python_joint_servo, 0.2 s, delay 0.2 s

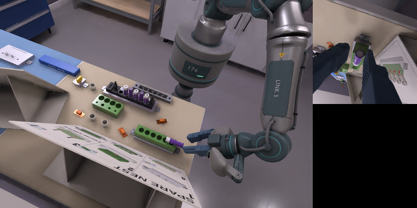R joints -14 60 71 -40 71 131, 677 11 68, -7 -64 -77, 100 -10 -1, 30. Torso joints 259. Base. Camera 950 -111 605, -61 -5 -79, -26 95 14
arm.servo_j([-0.250, 1.043, 1.232, -0.692, 1.237, 2.278])
arm.gripper.move(0.030)
torso.move(0.259)
base.move(0.000, 0.000, 0.000)

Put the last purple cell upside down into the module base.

arm.servo_j([-0.230, 1.059, 1.250, -0.708, 1.202, 2.290])
